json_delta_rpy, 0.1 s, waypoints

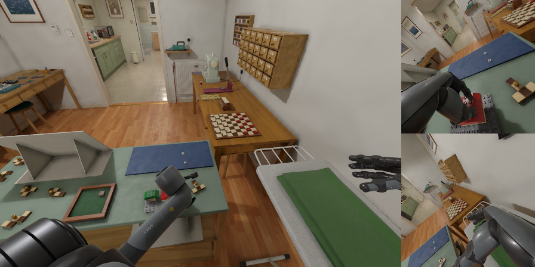R 504 -165 397, -2 88 -47, 96 -11 -25, 96, tips 17 -13 122, 29 106 124, 6 107 125, -18 107 121. L 409 352 86, 2 -1 -100, -51 -86 0, 5, tips 17 -31 124, 25 -62 124, 6 -44 75, -13 -40 67. Camera 123 40 684, 70 39 -60, 49 -87 0

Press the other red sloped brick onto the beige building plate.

{"right": {"position": {"x": 2.2, "y": 2.3, "z": -0.8}, "rotation": {"roll": -0.1, "pitch": 0.1, "yaw": 0.2}}, "left": {"position": {"x": -1.1, "y": -1.7, "z": -22.1}, "rotation": {"roll": 0.0, "pitch": 0.4, "yaw": 0.1}, "grip": 0.07, "thumb": {"thumb_x": -0.3, "thumb_y": 1.8, "thumb_z": -0.2}, "index": {"index_x": -0.1, "index_y": -0.8, "index_z": 0.2}, "middle": {"middle_x": 0.0, "middle_y": 0.0, "middle_z": 0.1}, "ring": {"ring_x": 0.0, "ring_y": -0.1, "ring_z": 0.5}}}
